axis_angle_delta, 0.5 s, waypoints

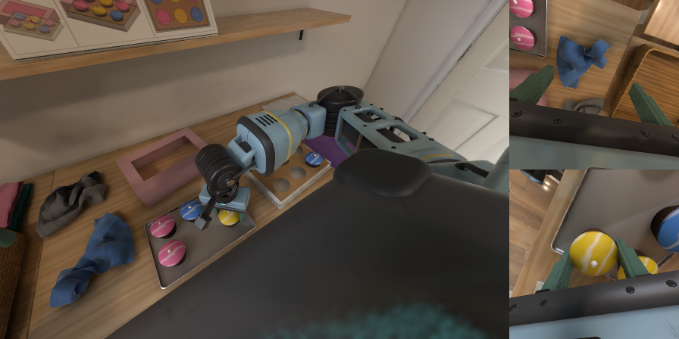R 360 -109 55, 1 0 -100, 71 70 1, 61. L 422 270 256, 0 0 -100, -1 100 0, 110. Base. Head -35 50. Camera 145 -44 510, 53 -37 -77, -57 -82 0

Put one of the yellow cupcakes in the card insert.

right position: 0.0 -2.4 6.8; rotation: -0.58 0.23 0.78 0.6; gripper: 5.6
left position: 0.0 0.0 0.0
base: 0.0 0.0 0.0
